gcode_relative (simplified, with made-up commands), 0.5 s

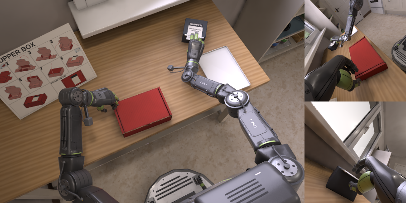R 750 -358 857, 71 -53 -46, 37 -28 89, 32, tips 15 23 124, 23 70 126, 6 70 125, -10 40 66, -22 39 60. L 553 172 923, 0 1 -100, -3 100 1, 21, tips 15 -28 125, 21 -65 125, 4 -65 125, -12 -65 121, -28 -68 109. Base. Camera 148 166 1885, 34 -17 -92, -42 -91 1

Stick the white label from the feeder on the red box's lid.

T1 G91 G1 X0.0 Y-0.1 Z0.5 A0.0 B0.0 C0.0 S21.0
T1 M100 (thumb) 0.2 5.0 0.0
T1 M100 (index) 0.0 -5.5 0.8
T1 M100 (middle) -0.3 -4.9 0.8
T2 G91 G1 X0.0 Y0.0 Z0.0 A0.0 B0.0 C0.0 S21.3
